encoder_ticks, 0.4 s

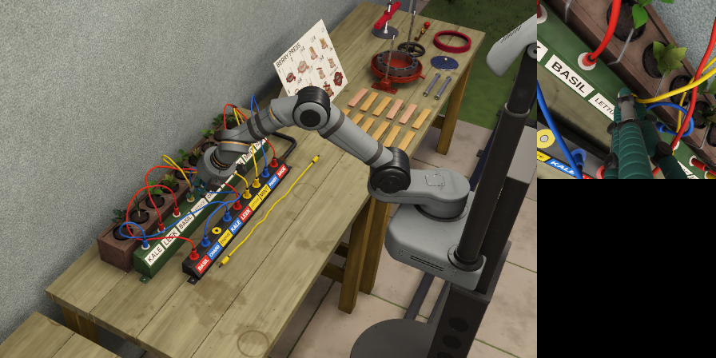R joints -27 4 44 88 -37 26 -49, 736 231 104, 49 0 -87, 87 1 49, 17. Torso joints 755. Base. Camera -121 1398 1417, 35 -67 -66, -87 -49 3
1744,2096,2552,3053,1630,2344,1487,17,755,0,0,2048

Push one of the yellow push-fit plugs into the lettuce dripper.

1744,2096,2551,3053,1630,2343,1487,28,756,0,0,2048
